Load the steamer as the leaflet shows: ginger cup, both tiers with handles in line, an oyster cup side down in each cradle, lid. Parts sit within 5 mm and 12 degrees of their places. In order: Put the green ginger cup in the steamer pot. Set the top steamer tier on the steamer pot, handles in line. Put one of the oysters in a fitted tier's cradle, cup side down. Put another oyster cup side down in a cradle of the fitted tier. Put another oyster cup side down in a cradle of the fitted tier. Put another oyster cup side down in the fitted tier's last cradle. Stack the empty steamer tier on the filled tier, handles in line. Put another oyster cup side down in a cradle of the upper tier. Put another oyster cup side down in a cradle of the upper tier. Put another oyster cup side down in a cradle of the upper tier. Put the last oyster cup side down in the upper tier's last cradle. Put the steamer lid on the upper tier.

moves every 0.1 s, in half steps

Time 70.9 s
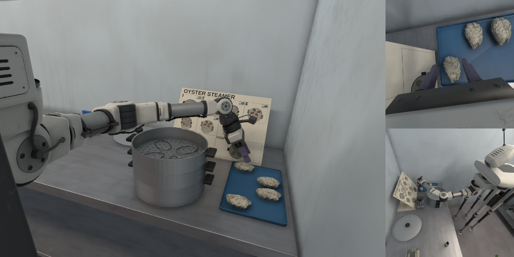C522 R560605447554584489480500402057e447558418

hold
hold
Re500480504
R500500500e498460506
Re498448506
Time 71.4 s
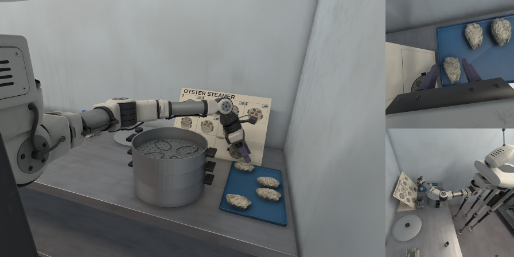C522 R561605447554584489480500402057e447555418

Re502446504
R500498502e504446502
Re502454498
Re500476498
hold
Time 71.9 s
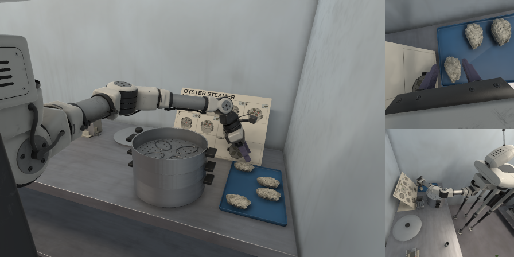C522 R561605447554584489480500402057e447544419

hold
R498502500500500500500
hold
R500512500
R500536496
